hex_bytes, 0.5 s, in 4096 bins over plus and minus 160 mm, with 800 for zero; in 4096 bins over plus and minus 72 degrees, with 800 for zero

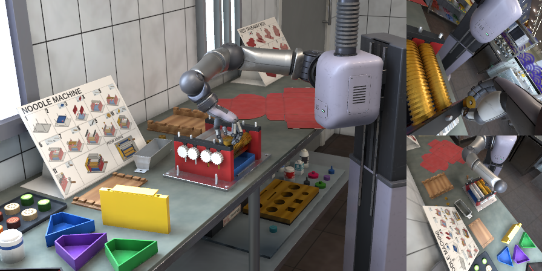R 52 577 1504, 0 100 -1, 99 0 -14, 23, tips 13 22 105, 20 57 105, 5 57 105, -8 34 56. Base. Camera 714, -1 35 94, 100 3 0

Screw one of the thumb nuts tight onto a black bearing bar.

8068057FB7FB804B65F6A8239537737E07647CD7F476C7B78008017D7800800800
